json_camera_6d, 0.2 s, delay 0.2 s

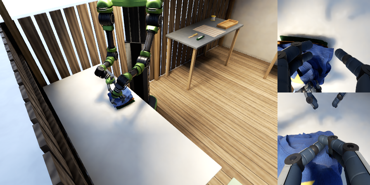R -219 0 1522, 33 93 -17, -89 24 -39, 0, tips 0 -5 146, 12 -2 145, -12 7 149. L -168 82 1429, 5 62 78, -84 45 -31, 42, tips 0 30 145, 12 -29 146, -12 -28 146. Base. Camera 1134, -5 -75 -66
{"right": {"position": [-0.219, 0.000, 1.522], "rotation": [0.326, -0.279, -0.903, -0.886, 0.244, -0.395], "gripper": 0.000, "thumb": [0.000, -0.005, 0.146], "index": [0.012, -0.002, 0.145], "middle": [-0.012, 0.007, 0.149]}, "left": {"position": [-0.168, 0.082, 1.429], "rotation": [0.547, 0.637, -0.543, -0.836, 0.452, -0.313], "gripper": 0.042, "thumb": [0.000, 0.030, 0.145], "index": [0.012, -0.029, 0.146], "middle": [-0.012, -0.028, 0.146]}, "base": [0.000, 0.000, 0.000]}

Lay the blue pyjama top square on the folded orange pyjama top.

{"right": {"position": [-0.224, -0.007, 1.525], "rotation": [0.316, -0.298, -0.901, -0.881, 0.261, -0.395], "gripper": 0.000, "thumb": [0.000, 0.021, 0.130], "index": [0.012, -0.017, 0.136], "middle": [-0.012, -0.019, 0.136]}, "left": {"position": [-0.195, 0.078, 1.452], "rotation": [0.568, 0.631, -0.528, -0.817, 0.513, -0.264], "gripper": 0.042, "thumb": [0.000, 0.031, 0.145], "index": [0.012, -0.029, 0.146], "middle": [-0.012, -0.029, 0.146]}, "base": [0.000, 0.000, 0.000]}
